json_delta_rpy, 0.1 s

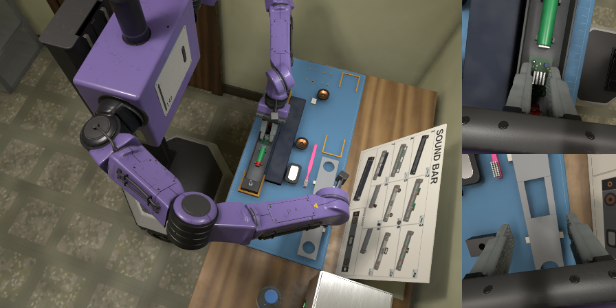R 599 -157 94, 0 28 -96, 100 0 0, 68. L 383 59 34, -1 -44 -90, -100 1 0, 21. Base. Camera 486 -544 1160, -16 40 -90, 95 31 -2

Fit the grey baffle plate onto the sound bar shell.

{"right": {"position": {"x": -0.5, "y": 0.8, "z": -0.4}}, "left": {"position": {"x": 0.3, "y": -0.1, "z": 1.6}, "grip": 0.30}}
